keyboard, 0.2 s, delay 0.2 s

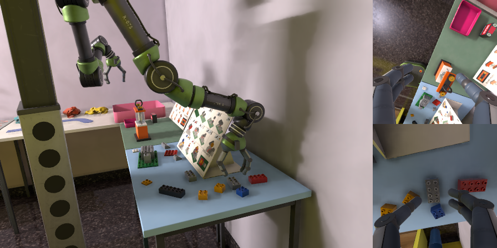R 155 431 887, 2 100 0, 98 -2 19, 51, tips 0 -34 145, 12 34 147, -12 34 146. L -453 128 1640, 0 100 0, 82 0 57, 84, tips 0 51 146, 12 -50 147, -12 -50 147. Base. Camera 492, -2 26 97, 100 6 0

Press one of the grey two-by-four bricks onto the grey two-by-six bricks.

R> a4 f22 j1 x9 thumb 0 5 0 index 0 -4 0 middle 0 -5 0
